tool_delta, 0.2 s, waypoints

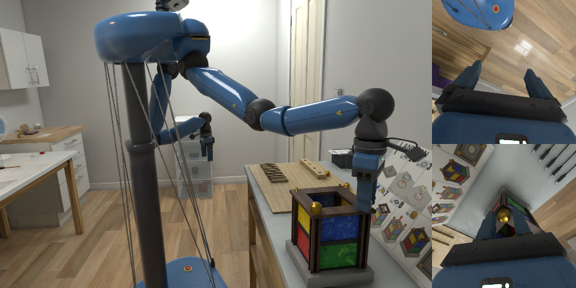R 334 308 621, 0 100 0, -62 0 -78, 38. L -73 471 1611, 0 100 0, -36 0 93, 94. Base. Camera 512, -1 24 97, 100 5 0

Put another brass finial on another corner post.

R500500489 L500500500 B500500500
